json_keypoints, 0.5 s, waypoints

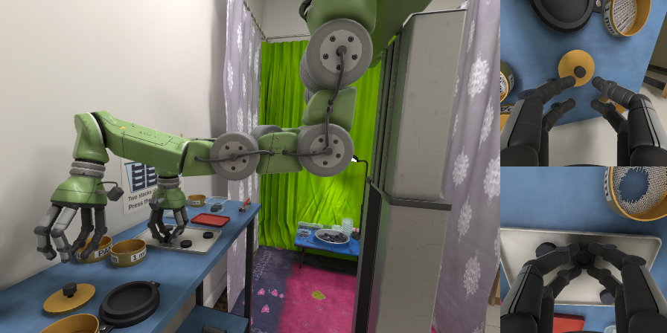R 501 131 27, 1 0 -100, 98 18 1, 12, tips 19 -13 147, 18 15 146, -18 12 146, -18 -11 146. L 554 377 93, -1 33 -95, -3 94 33, 21, tips 18 19 146, 18 -19 146, -18 -19 146, -18 19 146. Base. Camera 99 698 338, 27 -95 -15, -96 -28 3
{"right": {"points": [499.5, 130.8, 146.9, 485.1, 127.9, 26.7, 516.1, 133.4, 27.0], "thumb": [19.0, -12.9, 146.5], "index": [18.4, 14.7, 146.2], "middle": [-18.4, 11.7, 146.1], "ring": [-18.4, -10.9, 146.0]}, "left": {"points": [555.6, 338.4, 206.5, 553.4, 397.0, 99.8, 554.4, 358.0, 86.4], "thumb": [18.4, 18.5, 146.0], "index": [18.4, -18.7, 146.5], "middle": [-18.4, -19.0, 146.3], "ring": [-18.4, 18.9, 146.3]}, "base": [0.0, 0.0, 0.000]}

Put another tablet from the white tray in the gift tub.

{"right": {"points": [496.3, 73.1, 202.7, 490.3, 73.7, 82.5, 508.6, 81.6, 83.2], "thumb": [18.5, -8.8, 145.1], "index": [18.4, 9.4, 144.6], "middle": [-18.4, 8.5, 145.0], "ring": [-18.4, -7.0, 144.5]}, "left": {"points": [555.6, 338.5, 206.6, 553.4, 397.1, 99.9, 554.4, 358.1, 86.4], "thumb": [18.4, 17.8, 146.0], "index": [18.4, -18.8, 146.4], "middle": [-18.4, -19.1, 146.3], "ring": [-18.4, 19.0, 146.3]}, "base": [0.0, -0.1, 0.000]}
